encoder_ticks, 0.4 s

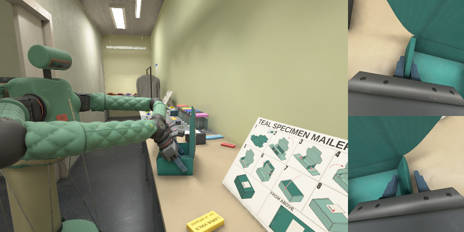R joints 90 48 -98 112 55 -64 65, 837 -180 39, 57 8 -81, 14 -99 0, 43. L joints 84 33 -93 112 45 -86 91, 802 41 29, 61 9 -79, 15 -99 1, 11. Torso joints 580. Base. Camera 917 -971 404, -15 97 -17, 99 15 -1
3077,2599,932,3319,2675,1315,2787,43,3008,2424,994,3323,2563,1073,3086,11,580,0,0,2048

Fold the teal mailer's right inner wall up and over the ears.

3060,2602,928,3317,2605,1341,2818,42,2999,2417,981,3318,2526,1070,3103,10,580,0,0,2048
